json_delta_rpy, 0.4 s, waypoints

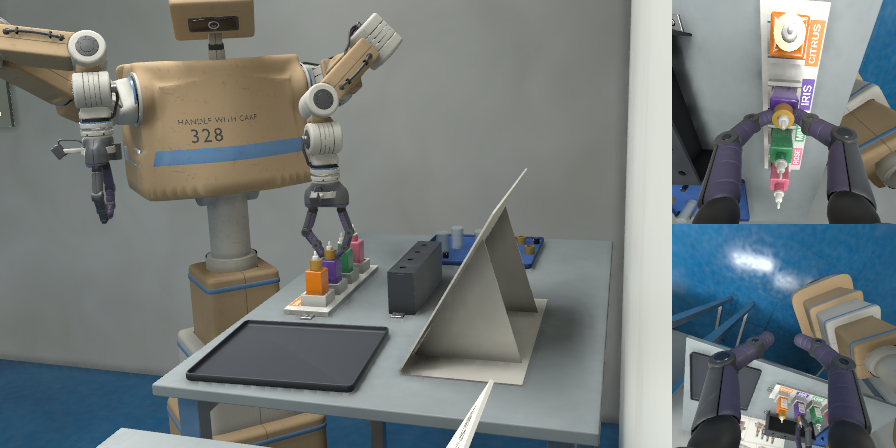R 269 -327 1071, 0 0 -100, -92 40 0, 23, tips 0 -20 146, 0 20 146. L 364 98 948, 1 0 -100, -64 -77 0, 17, tips 0 16 145, 0 -17 146. Base. Camera 1822 -567 1357, -88 41 -21, 43 90 -5

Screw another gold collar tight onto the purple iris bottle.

{"right": {"position": {"x": -0.1, "y": 0.2, "z": 0.1}, "rotation": {"roll": -0.1, "pitch": 0.0, "yaw": 0.0}, "index": {"index_x": 0.0, "index_y": -0.1, "index_z": 0.1}}, "left": {"position": {"x": 0.2, "y": 0.5, "z": 0.5}, "rotation": {"roll": 0.0, "pitch": 0.0, "yaw": -0.5}, "grip": 0.22, "thumb": {"thumb_x": 0.0, "thumb_y": 7.0, "thumb_z": 0.6}, "index": {"index_x": 0.0, "index_y": -6.4, "index_z": 0.5}}}
